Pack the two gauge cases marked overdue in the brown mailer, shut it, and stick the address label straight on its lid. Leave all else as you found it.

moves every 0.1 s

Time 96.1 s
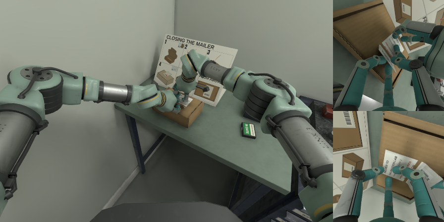C543 R520620407495592538420519443023t500480646i517509646m483510647e562561327 L510618389547565559541424551012t500514646i512493646m488493646e425551324

L495494492495500504500
Ri526515506 L493493491495500504500t500501500i502499500m498499500
L490493490495500504500t500510500i509495500m491495500
L485492489495500504500t500513500i512493500m488493500e496478497
R494507499 L478490489495500504500
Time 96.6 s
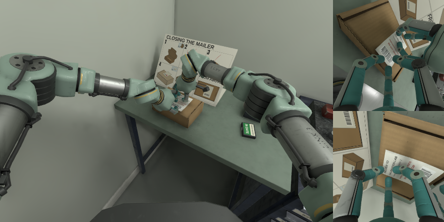C543 R520620407495592538420519443023t500480646i517510646m483510647e562561327 L506616385543572554545431556027t500522646i518489646m482489646e424543323

R482507503499499500500 L470487490495500503500
R482507501 L462485492497500502500
R492508493 L454482498500500500500
R506509485i517518506 L448480503503500498500e457489482
R518509478i516519506 L446478505505500496500e455490479
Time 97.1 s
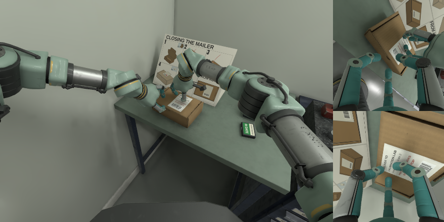C543 R517619407496593537421520442026t500480646i523506647m483510647e560560327 L489609384542574553546433558040t500528646i524486646m476486646e411535318

R520508473i517518506 L458481503e464494482
R514508469i518519506 L477488500503500498500e481498490
R502508473 L494495499
R489509481
R479508494i520515505
